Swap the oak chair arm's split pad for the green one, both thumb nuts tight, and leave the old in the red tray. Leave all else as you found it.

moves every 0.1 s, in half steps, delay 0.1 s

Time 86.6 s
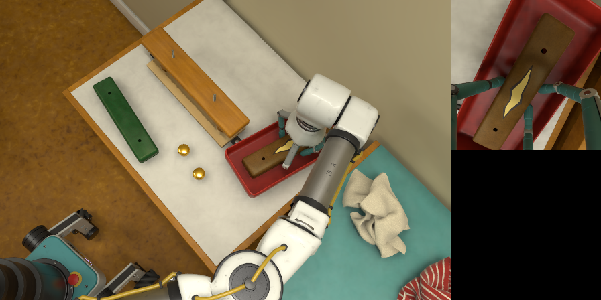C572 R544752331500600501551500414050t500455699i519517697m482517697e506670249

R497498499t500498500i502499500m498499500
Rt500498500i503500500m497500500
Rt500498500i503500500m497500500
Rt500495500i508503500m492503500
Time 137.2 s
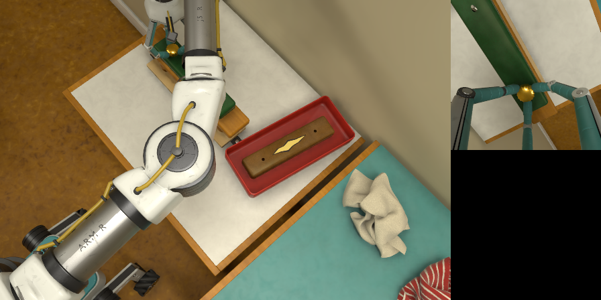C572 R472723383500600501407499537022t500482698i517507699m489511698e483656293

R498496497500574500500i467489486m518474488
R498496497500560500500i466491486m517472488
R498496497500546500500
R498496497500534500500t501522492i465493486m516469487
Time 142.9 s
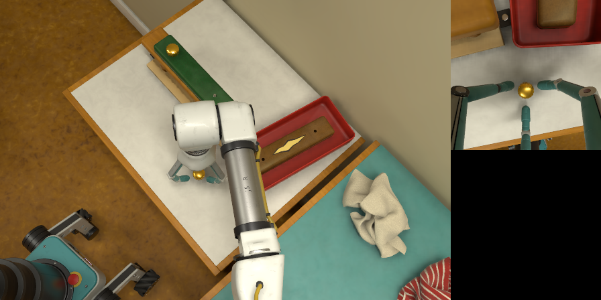C572 R488751317500600499496499400046t500471699i525515699m474515699e508672231

hold
hold
hold
R497498499t500503500i498499500m502499500
Rt500508500i493496500m507496500
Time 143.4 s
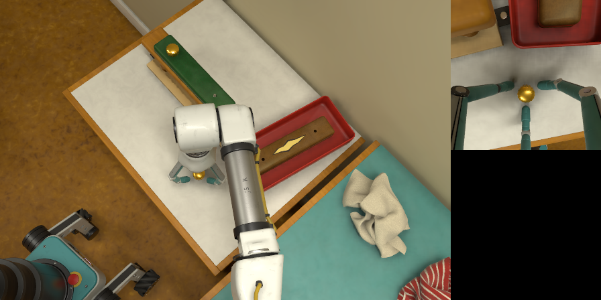C572 R488754317500600500496500400045t500471699i525515699m475515699e508673231

Rt500512500i490494500m510494500
Rt500501500i499499500m501499500
Rt500506498i492495498m508496498
Rt500512496i486492495m514492495
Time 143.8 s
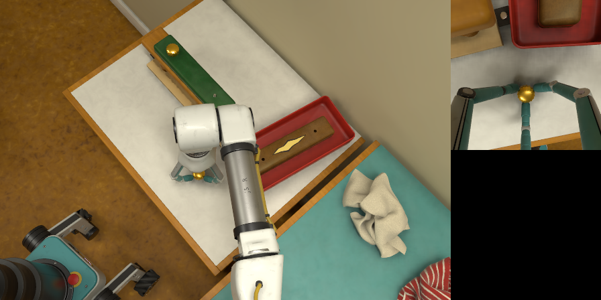C572 R488754317500600500496500400030t500479699i519511699m481511699e508673231

Rt500515496i482490494m518490494
hold
Rt500510497i487492495m514492495
Rt500507498i489494496m511493496
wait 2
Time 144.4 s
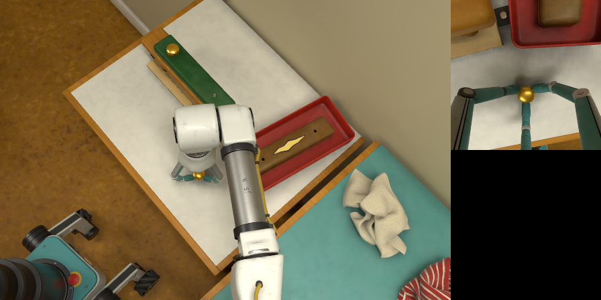C572 R488754317500600500496500400024t500483698i516509699m484510699e508673231

R497480499
R498458501502496499500
R499422506502476499500
R500398510500450500500e502458503
R502382518500418500500e502450513
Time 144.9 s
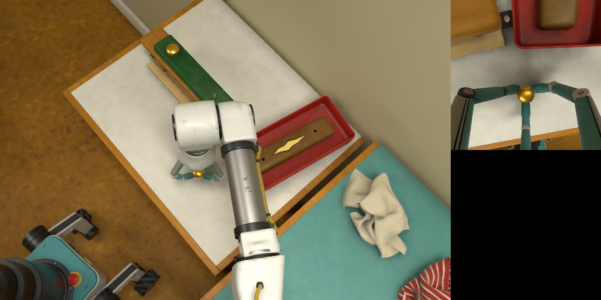C572 R488748317500600500500500400024t500483698i516509699m484509699e509671231

R501380523500396500500
R502386528500382500500t500510497i486493495m514492495
R502394532500376500500t500511497i485492495m516491495
R507408539499372498500t500512496i484492494m517491494
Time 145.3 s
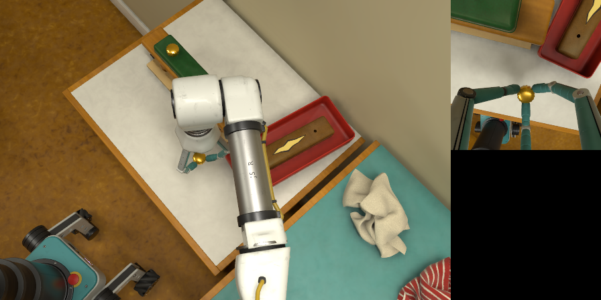C572 R489730320500600501550501413024t500483698i516509699m484509699e509663234

R508424548499372498500
R510442558499372498500t500511497m517490494e491478557
R512458567500372500500e488482561
R513472576500372500500e484484566
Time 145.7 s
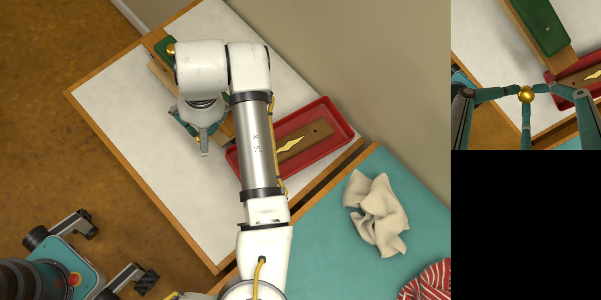C572 R490717328500600500595500468023t500483698i516510699m484510699e508658242

R513484580502372499500
R516494584502372499500
R517500585502374499500
R516510581502382499500
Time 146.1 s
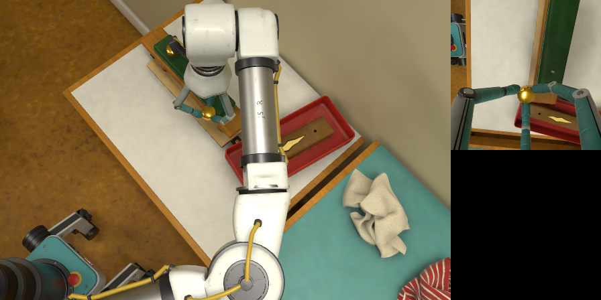C572 R493713341499600500592500540023t500483698i515509699m484509699e505656254

R512518571502396499500
R507524549502428499500
R504526527501458497500
R501518512
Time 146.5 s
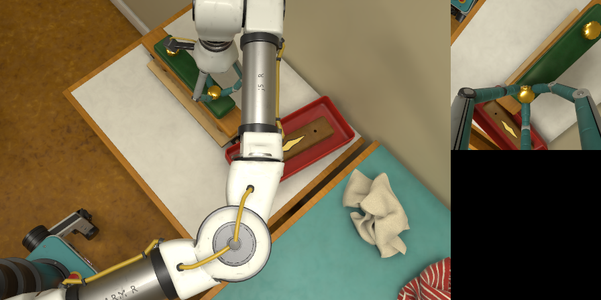C572 R496716353499600500553501585023t500483698i515509699m484509699e501657265

R499510503
hold
hold
hold
